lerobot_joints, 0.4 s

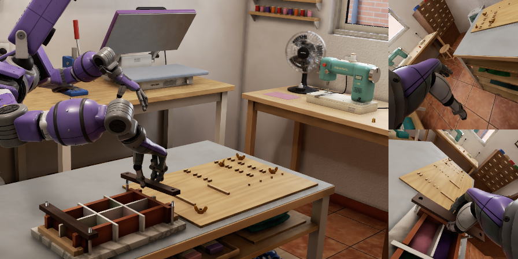R joints 105 75 -61 67 107 -75 -51, 536 -493 112, 3 -3 -100, 77 64 0, 22, tips 15 28 124, 24 64 126, 6 65 125, -10 43 56. L joints 58 70 -8 131 63 -89 41, 455 302 121, 0 0 -100, -100 0 0, 96, tips 15 12 123, 21 -106 124, 4 -106 125, -13 -107 122. Torso joints 361. Base. Camera 531 -1898 654, 8 96 -27, 100 -7 4
{"right_j1.pos": 105.4, "right_j2.pos": 74.6, "right_j3.pos": -60.9, "right_j4.pos": 66.5, "right_j5.pos": 107.5, "right_j6.pos": -74.9, "right_j7.pos": -51.4, "right_grip.pos": 23, "right_thumb_x.pos": 15.1, "right_thumb_y.pos": 27.9, "right_thumb_z.pos": 124.0, "right_index_x.pos": 23.7, "right_index_y.pos": 64.4, "right_index_z.pos": 125.5, "right_middle_x.pos": 6.5, "right_middle_y.pos": 64.7, "right_middle_z.pos": 125.0, "right_ring_x.pos": -9.8, "right_ring_y.pos": 42.7, "right_ring_z.pos": 55.5, "left_j1.pos": 58.2, "left_j2.pos": 70.3, "left_j3.pos": -8.3, "left_j4.pos": 131.0, "left_j5.pos": 63.1, "left_j6.pos": -89.3, "left_j7.pos": 40.9, "left_grip.pos": 100, "left_thumb_x.pos": 15.0, "left_thumb_y.pos": 12.0, "left_thumb_z.pos": 123.1, "left_index_x.pos": 21.1, "left_index_y.pos": -105.6, "left_index_z.pos": 124.2, "left_middle_x.pos": 4.0, "left_middle_y.pos": -106.2, "left_middle_z.pos": 125.3, "left_ring_x.pos": -12.6, "left_ring_y.pos": -106.9, "left_ring_z.pos": 121.5, "t1.pos": 361.0, "forward.pos": 0.0, "left.pos": 0.0, "turn_left.pos": 0.0}

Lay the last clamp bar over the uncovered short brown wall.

{"right_j1.pos": 104.1, "right_j2.pos": 74.0, "right_j3.pos": -60.9, "right_j4.pos": 64.9, "right_j5.pos": 108.9, "right_j6.pos": -74.8, "right_j7.pos": -52.4, "right_grip.pos": 7, "right_thumb_x.pos": 15.9, "right_thumb_y.pos": 39.1, "right_thumb_z.pos": 120.7, "right_index_x.pos": 22.8, "right_index_y.pos": 58.2, "right_index_z.pos": 123.4, "right_middle_x.pos": 6.2, "right_middle_y.pos": 59.3, "right_middle_z.pos": 123.1, "right_ring_x.pos": -9.8, "right_ring_y.pos": 42.8, "right_ring_z.pos": 55.5, "left_j1.pos": 58.1, "left_j2.pos": 70.4, "left_j3.pos": -8.2, "left_j4.pos": 131.0, "left_j5.pos": 63.2, "left_j6.pos": -89.3, "left_j7.pos": 40.9, "left_grip.pos": 100, "left_thumb_x.pos": 15.0, "left_thumb_y.pos": 12.0, "left_thumb_z.pos": 123.1, "left_index_x.pos": 21.1, "left_index_y.pos": -105.6, "left_index_z.pos": 124.2, "left_middle_x.pos": 4.0, "left_middle_y.pos": -106.2, "left_middle_z.pos": 125.3, "left_ring_x.pos": -12.6, "left_ring_y.pos": -106.9, "left_ring_z.pos": 121.5, "t1.pos": 361.0, "forward.pos": 0.2, "left.pos": 0.2, "turn_left.pos": 0.0}
